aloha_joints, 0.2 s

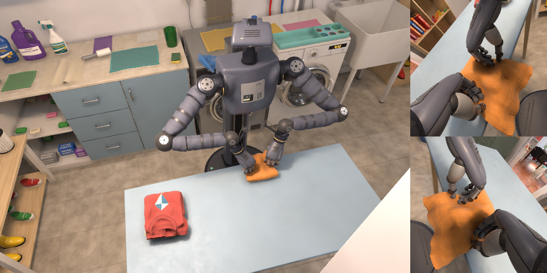R joints 56 54 -87 136 41 -64 53, 340 -98 25, -19 1 -98, 79 60 -15, 8, tips 15 36 124, 21 58 125, 4 59 126, -12 59 122, -28 61 110. L joints 50 38 -81 131 39 -74 52, 336 22 25, -19 0 -98, -74 65 14, 7, tips 15 -36 124, 21 -58 125, 4 -58 126, -12 -59 121, -28 -60 110. Torso joints 669. Base. Camera 1121 -456 1237, -65 13 -75, 26 96 -6
[0.877, 0.655, -1.409, 2.291, 0.675, -1.289, 0.902, 0.08, 0.015, -0.036, 0.124, 0.021, -0.058, 0.125, 0.004, -0.058, 0.126, -0.012, -0.059, 0.121, -0.028, -0.060, 0.110, 0.978, 0.936, -1.512, 2.373, 0.719, -1.111, 0.916, 0.08, 0.015, 0.036, 0.124, 0.021, 0.058, 0.125, 0.004, 0.059, 0.126, -0.012, 0.059, 0.122, -0.028, 0.061, 0.110, 0.669, 0.000, 0.000, 0.000]

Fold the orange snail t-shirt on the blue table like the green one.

[0.879, 0.658, -1.425, 2.284, 0.631, -1.272, 0.922, 0.11, 0.015, -0.036, 0.125, 0.020, -0.060, 0.126, 0.004, -0.062, 0.128, -0.012, -0.059, 0.121, -0.028, -0.060, 0.109, 0.968, 0.936, -1.510, 2.354, 0.689, -1.091, 0.916, 0.12, 0.015, 0.035, 0.124, 0.022, 0.061, 0.126, 0.004, 0.062, 0.127, -0.012, 0.059, 0.122, -0.028, 0.061, 0.110, 0.671, 0.000, 0.000, 0.000]
